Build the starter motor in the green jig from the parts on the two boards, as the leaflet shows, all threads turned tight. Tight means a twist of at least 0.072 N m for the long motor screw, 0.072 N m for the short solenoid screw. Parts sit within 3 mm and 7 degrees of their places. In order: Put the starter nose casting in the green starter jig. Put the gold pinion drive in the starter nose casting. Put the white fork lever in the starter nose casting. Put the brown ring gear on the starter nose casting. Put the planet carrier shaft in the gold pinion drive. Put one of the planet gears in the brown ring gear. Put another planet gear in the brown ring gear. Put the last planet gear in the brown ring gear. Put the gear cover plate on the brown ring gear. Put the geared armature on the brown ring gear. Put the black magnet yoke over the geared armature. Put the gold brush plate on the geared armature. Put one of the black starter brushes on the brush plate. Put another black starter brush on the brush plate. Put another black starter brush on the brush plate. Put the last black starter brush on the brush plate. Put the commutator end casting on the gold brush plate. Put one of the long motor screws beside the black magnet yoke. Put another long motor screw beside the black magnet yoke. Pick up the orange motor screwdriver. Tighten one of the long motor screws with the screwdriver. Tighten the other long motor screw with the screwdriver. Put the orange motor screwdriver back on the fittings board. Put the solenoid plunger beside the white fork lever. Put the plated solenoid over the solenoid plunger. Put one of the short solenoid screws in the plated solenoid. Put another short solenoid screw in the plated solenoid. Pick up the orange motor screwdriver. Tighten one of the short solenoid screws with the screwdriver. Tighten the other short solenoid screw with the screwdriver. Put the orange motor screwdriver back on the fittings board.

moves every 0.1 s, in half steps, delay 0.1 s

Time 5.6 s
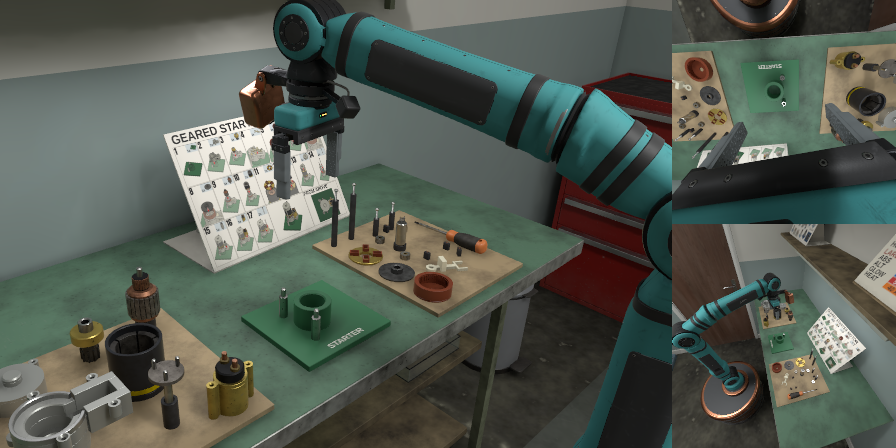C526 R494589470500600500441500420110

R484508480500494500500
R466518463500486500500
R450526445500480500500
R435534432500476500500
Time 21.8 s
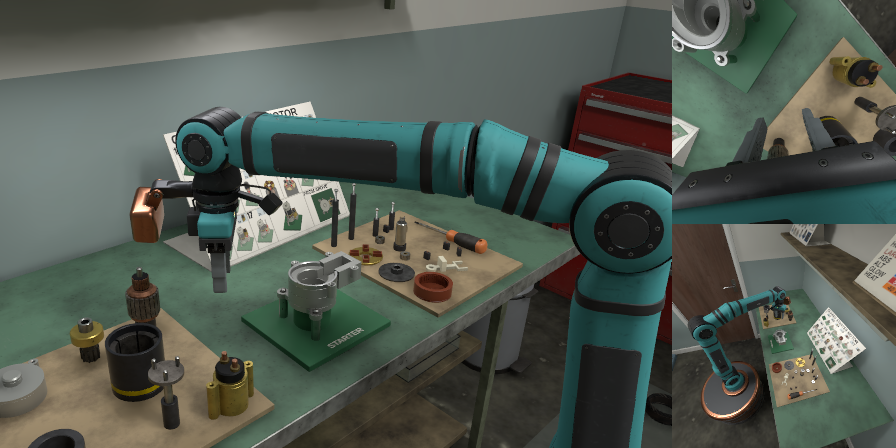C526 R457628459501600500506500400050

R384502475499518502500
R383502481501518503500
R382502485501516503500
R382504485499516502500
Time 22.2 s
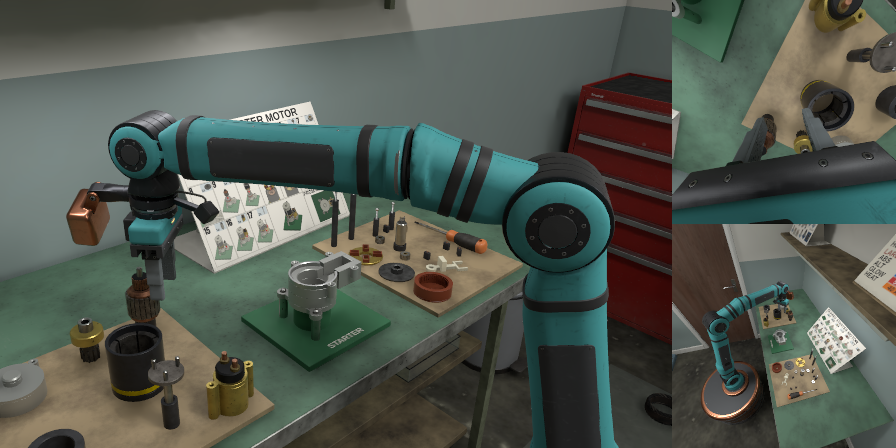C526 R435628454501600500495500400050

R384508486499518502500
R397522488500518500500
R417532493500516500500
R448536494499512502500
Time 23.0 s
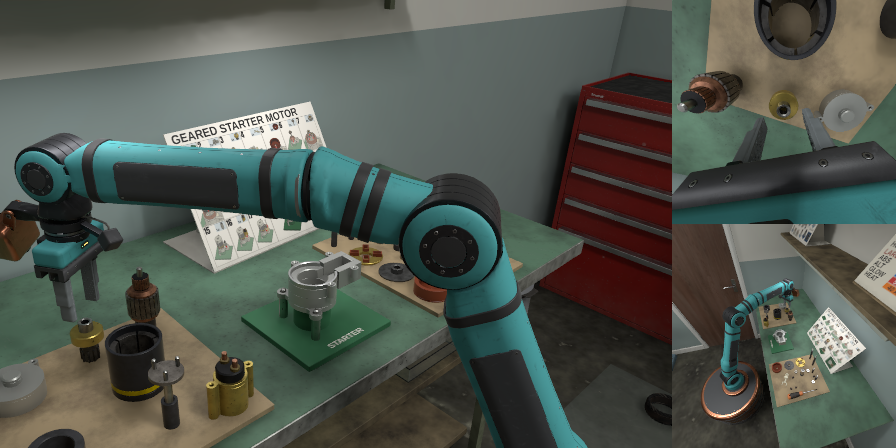C526 R406637451500600500478500402050

R502498501500500500500
hold
hold
hold
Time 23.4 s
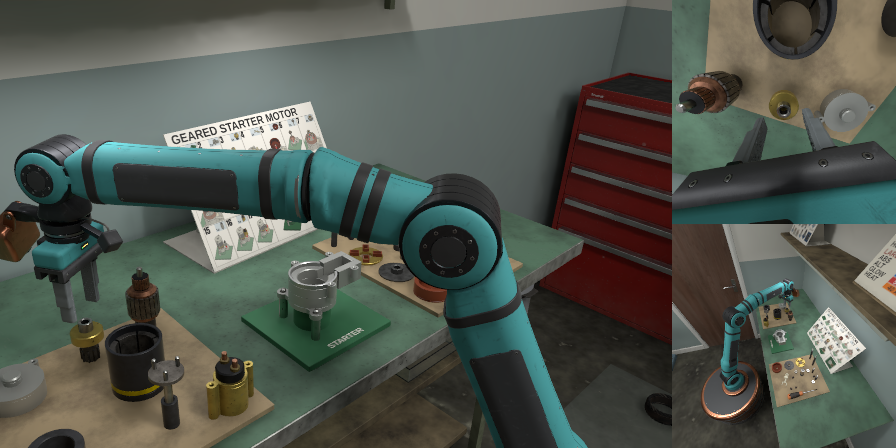C526 R406637451500600500478500402050

hold
R503496502
R503494502
hold
R504496500
hold
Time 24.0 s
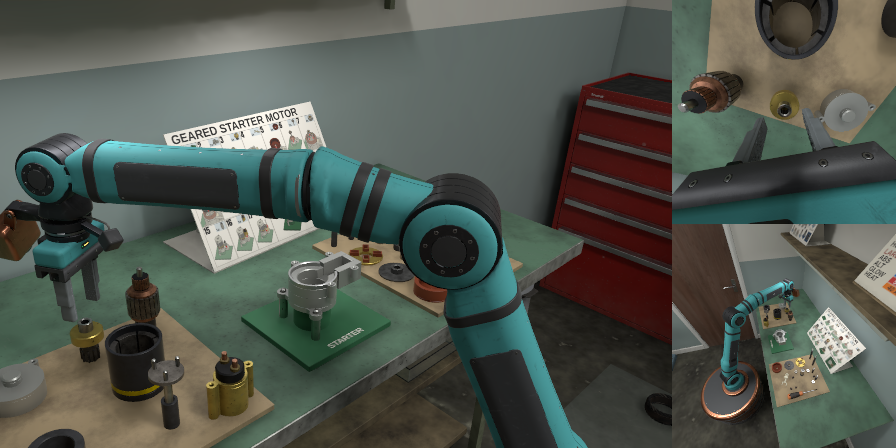C526 R406637451500600500478500402050

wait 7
R503506499500500500491
R503516499
R503528499
R503536499
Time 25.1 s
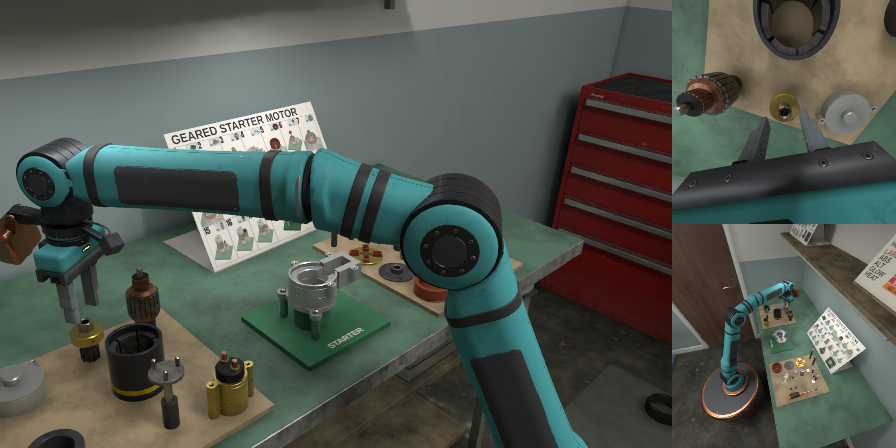C526 R406639451500600500478500402041

R503532499
R503524499
hold
hold
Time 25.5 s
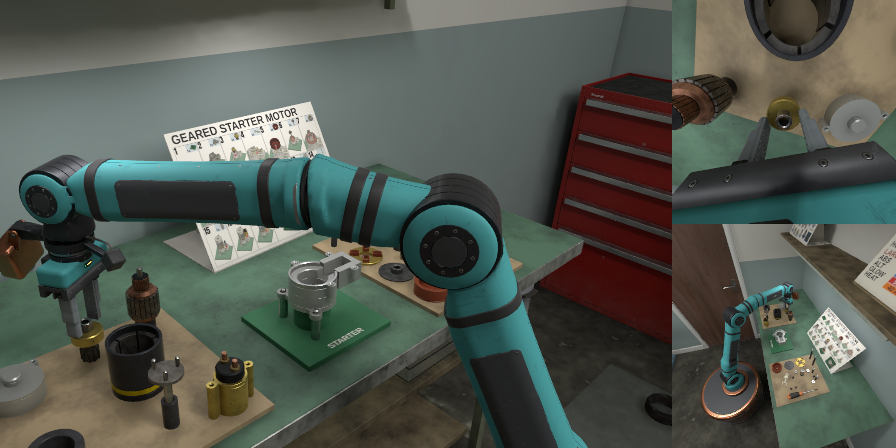C526 R406645451500600500478500402041

hold
R503496499501500503469
hold
R504498500500500500500
R503498502
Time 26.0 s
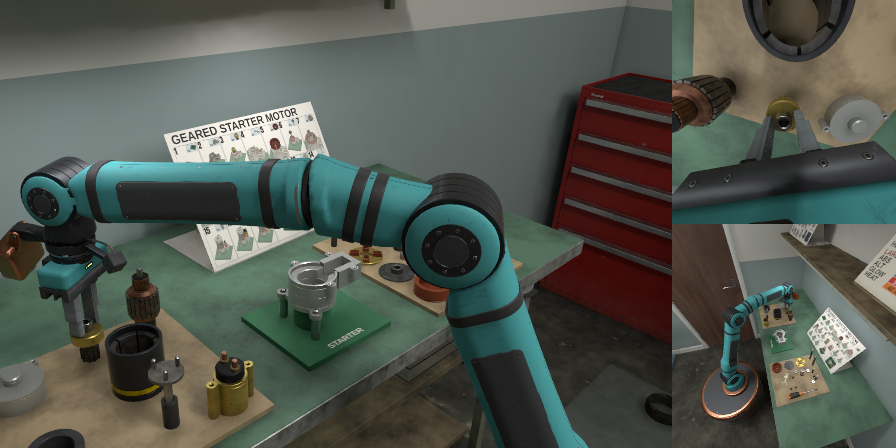C526 R406645451499600500478500402021

hold
R502498501
hold
hold
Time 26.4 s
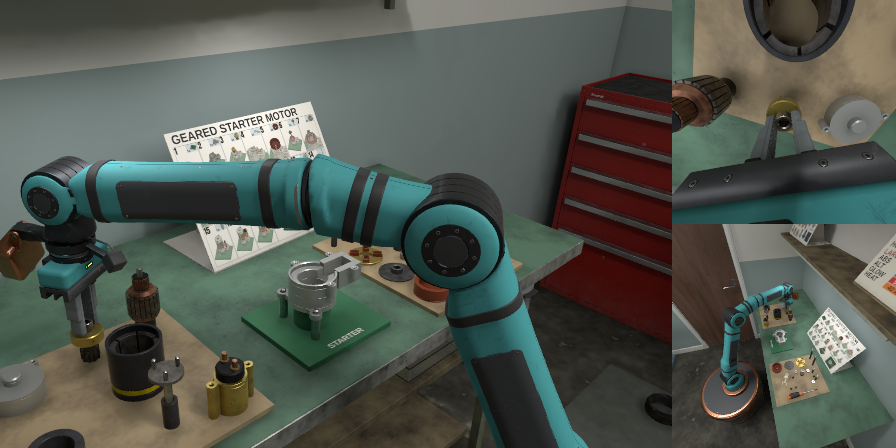C526 R406645451500600500478500402021

R502486501
R503470502
R508440502500502500500
R519416503499504502500
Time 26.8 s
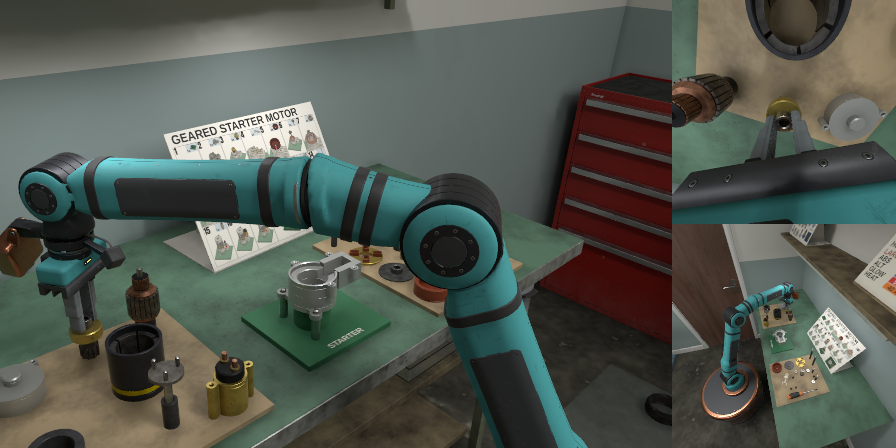C526 R406643451500600500478500402021

R535400510499506502500
R557400518500508500500
R579414526500508500500
R597432531500508500500
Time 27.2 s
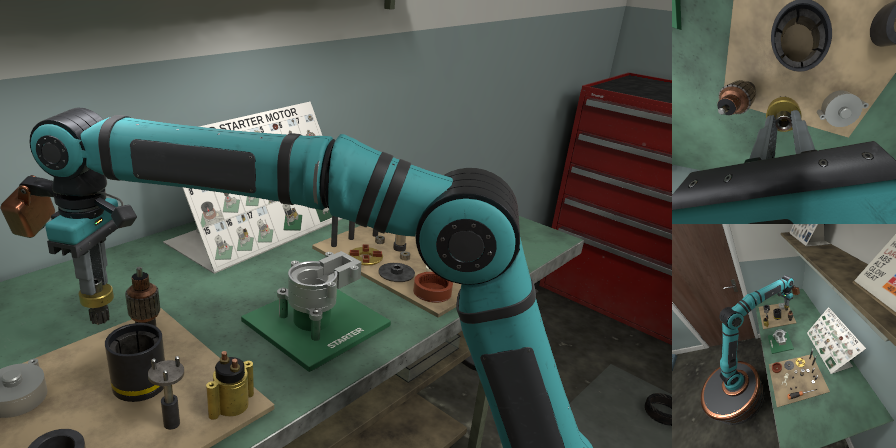C526 R414626453500600500474500403021

R608454537500508500500
R614468538
R616478539501506498500
R616480539500506500500
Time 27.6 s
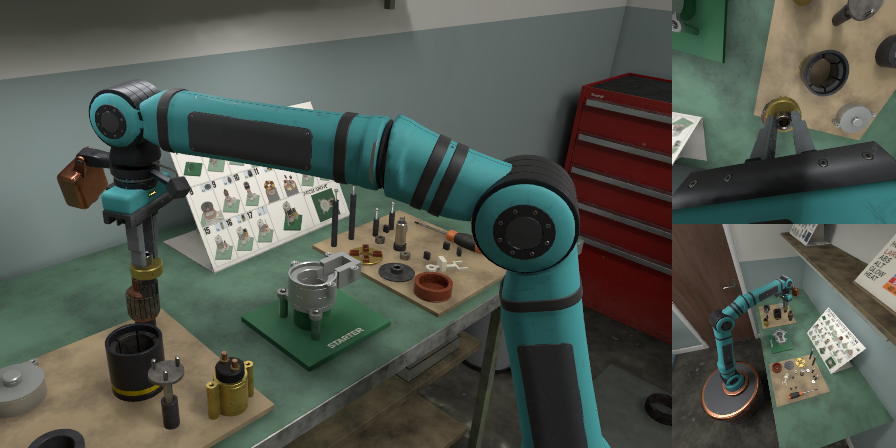C526 R433618460500600499470499405021

R616482539502508501500
R616482539502508501500
R617480540501510498500
R617480540501512498500
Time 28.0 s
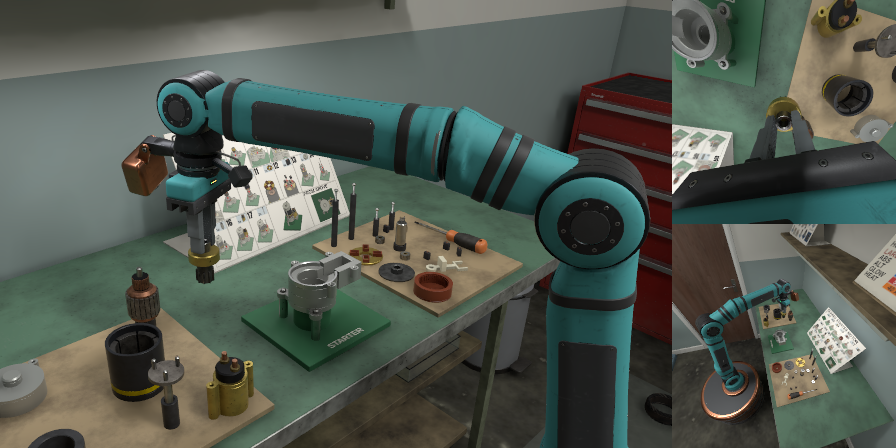C526 R455616467499600500465500406021

R616482539500514500500
R617482537500514500500
R617484537500514500500
R614488538501514498500
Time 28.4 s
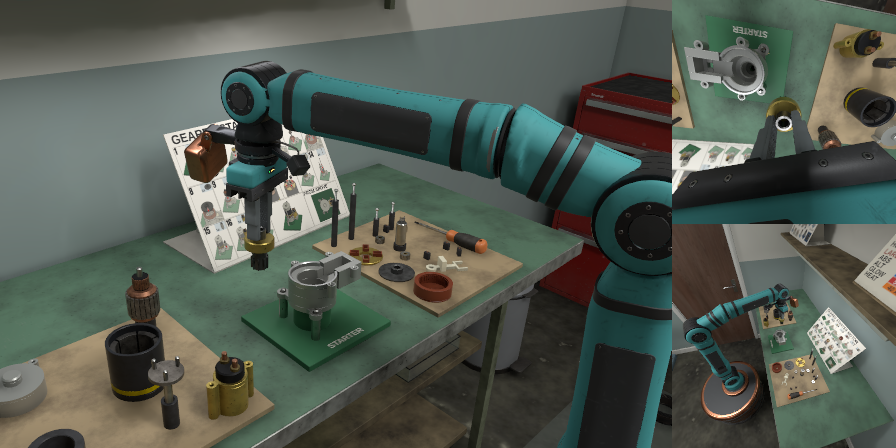C526 R476613474499600499457499410021

R602502534501514498500
R585516529501512498500
R554526518500510500500
R527526508
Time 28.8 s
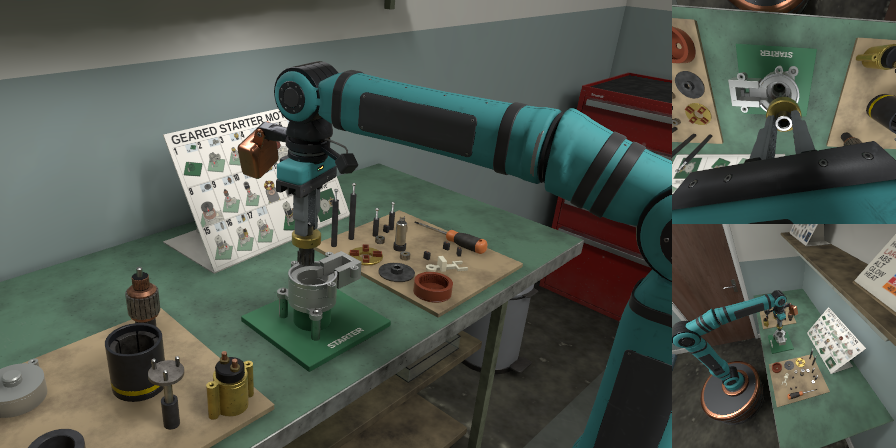C526 R494615481500600500449499414021

R508516502
hold
hold
R501496498
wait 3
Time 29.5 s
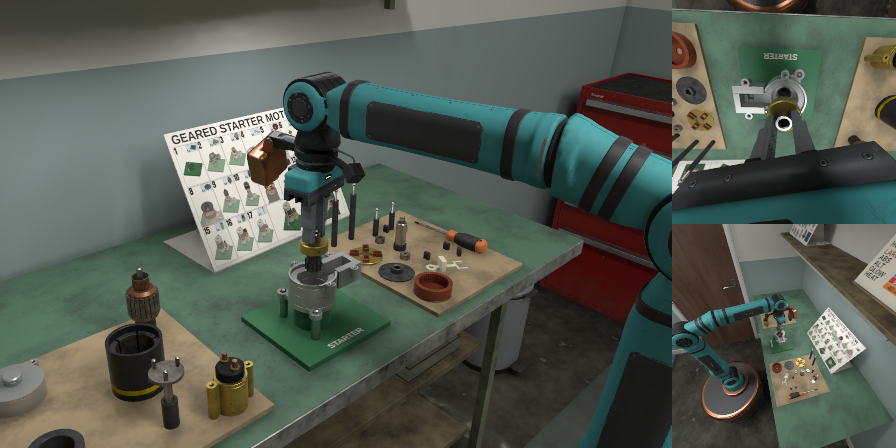C526 R496618481499600500448499415021

R501496498
hold
hold
R501496498
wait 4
R501506498501502498500
R501516498
R501532498
R503540499
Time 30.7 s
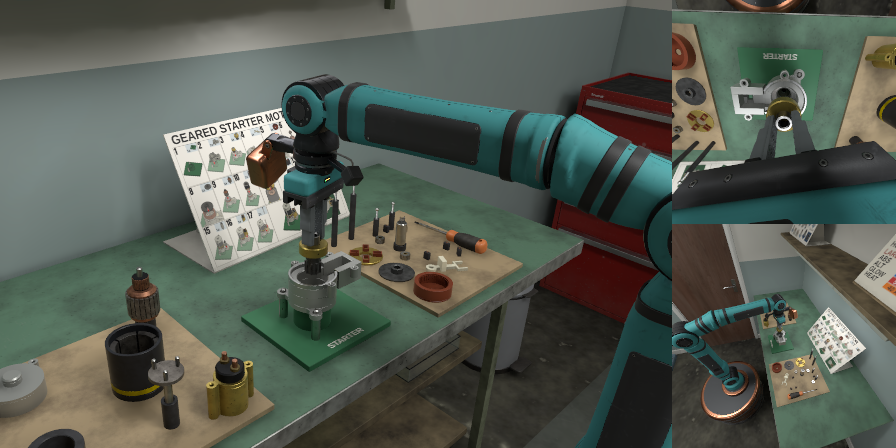C526 R495620481500600500447500415021

R503546499
R503542499
R501534498
R501524498
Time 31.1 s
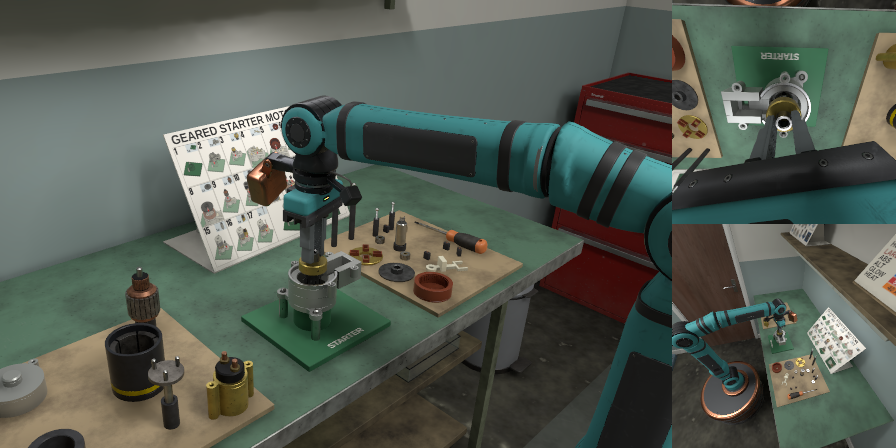C526 R495628481500600500447500415021

R501516498
R503510499
R503504499
hold
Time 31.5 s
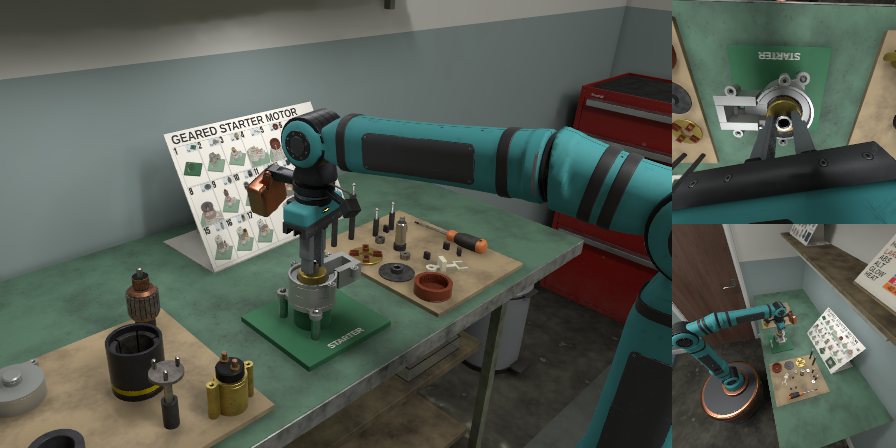C526 R495633481500600500447500415021

hold
R501496498
hold
R501498498
R501506498
R503516499
R503526499
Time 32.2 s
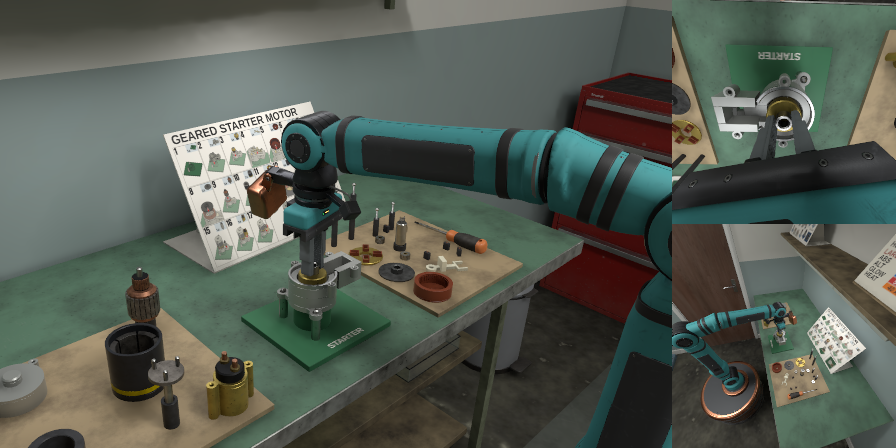C526 R495634481500600500447500415021

R503530499
R501526498
R501518498
hold
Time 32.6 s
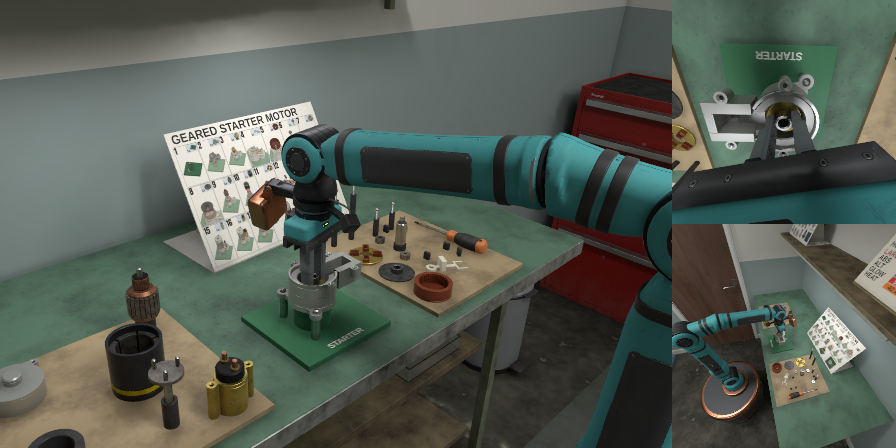C526 R495640481500600500447500415021

R503498499
hold
hold
R501500498500500500510
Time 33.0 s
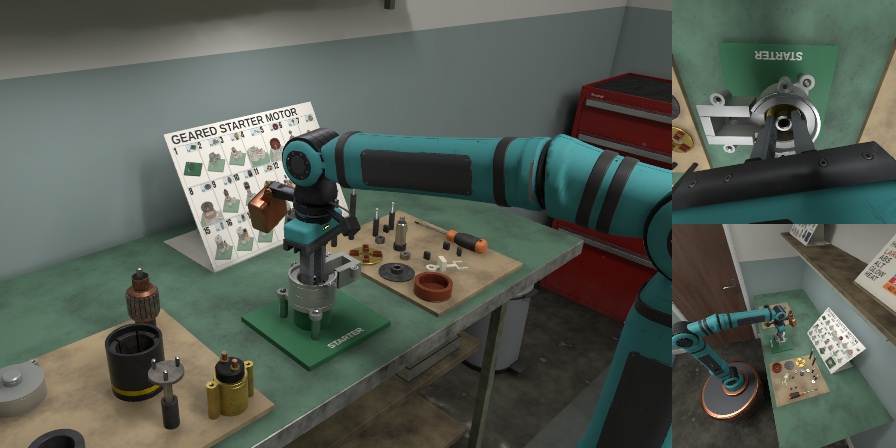C526 R495640481500600500447500415021

R501500498500500500505
hold
R501496498
R501496498500500500494
hold
